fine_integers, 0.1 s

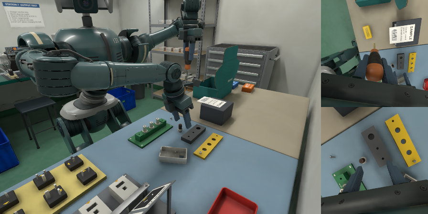R 461 80 77, 9 29 -95, 96 -27 0, 56. L 331 304 270, 0 -1 -100, 94 -34 0, 29. Base. Camera 775 -405 413, -59 68 -43, 76 65 -1
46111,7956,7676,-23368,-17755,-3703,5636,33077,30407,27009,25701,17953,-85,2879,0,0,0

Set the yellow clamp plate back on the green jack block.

51167,8748,6991,-22312,-19386,-3059,5636,33082,30390,27030,25697,17950,-96,0,-18,-7,0
